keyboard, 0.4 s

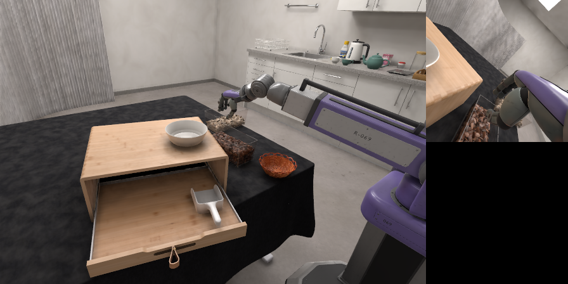R 63 370 959, -21 94 26, -59 -34 73, 36, tips 15 22 122, 21 73 123, 4 73 123, -13 73 120, -27 75 108. Camera 594, 2 47 88, 100 -4 0

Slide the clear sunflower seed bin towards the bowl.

> d30 f17 w88 k2 l2
